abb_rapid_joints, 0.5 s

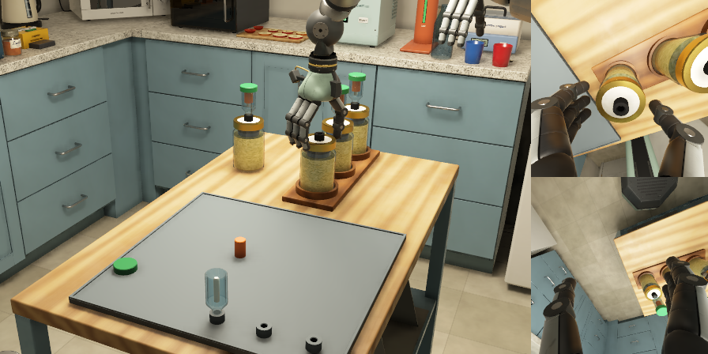R joints -36 135 38 111 -69 29 55, 492 -323 332, 0 0 -100, 0 100 0, 126, tips 0 -75 145, 23 74 147, 0 74 147, -23 74 147. L joints 102 2 -128 67 -60 25 -126, 626 51 145, 0 1 -100, -23 -97 -1, 87, tips 0 53 145, 23 -51 146, 0 -51 147, -23 -51 147. Torso joints 839. Base. Camera -146 1094 615, 61 -68 -40, -74 -67 1
T_ROB_R: MoveAbsJ [-36.0,134.6,37.9,111.4,-69.0,29.1,54.7], vmax, fine, tool0;
T_ROB_R: g_MoveTo 126.1;
T_ROB_R: Set_thumb [0.0,-75.3,145.1];
T_ROB_R: Set_index [23.0,73.6,146.7];
T_ROB_R: Set_middle [0.0,73.6,146.7];
T_ROB_R: Set_ring [-23.0,73.6,146.7];
T_ROB_L: MoveAbsJ [101.9,2.3,-127.8,66.6,-59.8,24.5,-126.2], vmax, fine, tool0;
T_ROB_L: g_MoveTo 86.7;
T_ROB_L: Set_thumb [0.0,53.5,144.8];
T_ROB_L: Set_index [23.0,-50.8,146.2];
T_ROB_L: Set_middle [0.0,-50.9,146.7];
T_ROB_L: Set_ring [-23.0,-50.7,146.5];
Set_torso [838.7];
Set_base [0.0,0.0,0.0];

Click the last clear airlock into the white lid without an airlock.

T_ROB_R: MoveAbsJ [-36.1,134.8,38.0,111.5,-69.0,29.2,54.9], vmax, fine, tool0;
T_ROB_L: MoveAbsJ [107.9,9.3,-125.7,75.7,-62.5,24.1,-124.6], vmax, fine, tool0;
T_ROB_L: g_MoveTo 56.9;
T_ROB_L: Set_thumb [0.0,39.4,144.9];
T_ROB_L: Set_index [23.0,-33.1,146.2];
T_ROB_L: Set_middle [0.0,-33.6,146.7];
T_ROB_L: Set_ring [-23.0,-33.8,146.5];
